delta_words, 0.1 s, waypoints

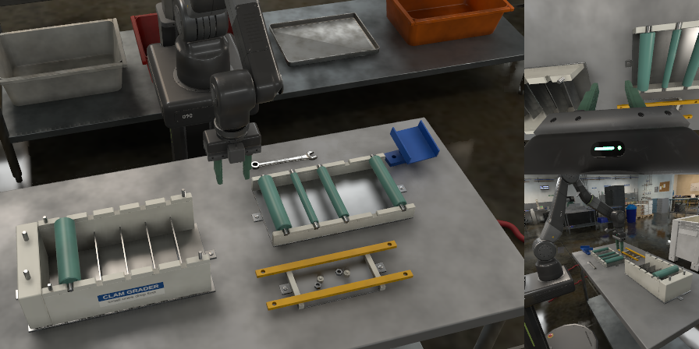R -45 1009 1018, 0 100 0, 96 0 27, 48. Base. Camera 1167, 1 70 71, 100 -2 0

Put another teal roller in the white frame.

R right 63 down 28 away 30 ccw 1 B500499500
